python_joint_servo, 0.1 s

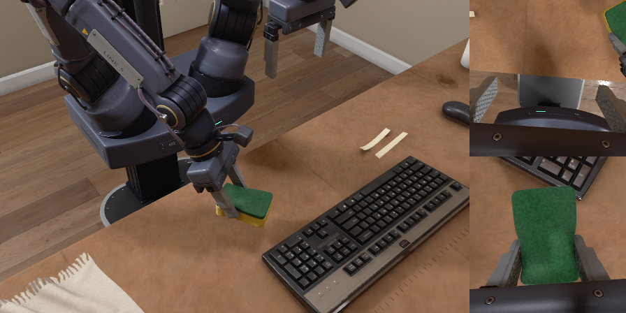R joints -13 24 -3 112 -18 24 -12, 494 -118 836, 37 24 -90, 55 -83 1, 52. L joints -33 26 1 72 -17 94 34, 442 56 1049, 0 0 -100, 0 -100 0, 110. Torso joints 387. Camera 919 -450 1451, -58 45 -68, 61 79 0
right.servo_j([-0.218, 0.426, -0.053, 1.954, -0.316, 0.415, -0.215])
right.gripper.move(0.052)
left.servo_j([-0.569, 0.449, 0.022, 1.250, -0.299, 1.641, 0.599])
left.gripper.move(0.110)
torso.move(0.387)

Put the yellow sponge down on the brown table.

right.servo_j([-0.107, 0.318, 0.052, 2.107, -0.276, 0.416, -0.404])
right.gripper.move(0.050)
